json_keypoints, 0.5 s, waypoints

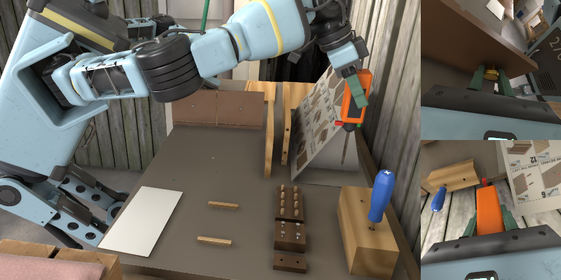R 664 -496 290, 45 -19 -87, 40 92 1, 42. L 412 28 97, -50 -72 -49, -86 33 39, 29. Base. Camera 214 -1104 551, 19 87 -46, 98 -22 0
{"right": {"points": [609.6, -473.6, 395.0, 651.6, -524.7, 290.3, 676.3, -468.1, 290.7]}, "left": {"points": [472.2, 114.2, 155.3, 391.3, 36.5, 106.1, 433.6, 20.2, 87.0]}, "base": [0.0, 0.0, 0.000]}

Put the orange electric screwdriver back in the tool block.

{"right": {"points": [608.0, -506.2, 399.1, 651.7, -552.0, 294.0, 672.5, -504.3, 294.7]}, "left": {"points": [472.0, 114.3, 155.3, 403.7, 31.6, 100.4, 420.9, 25.0, 92.6]}, "base": [0.1, 0.0, 0.000]}
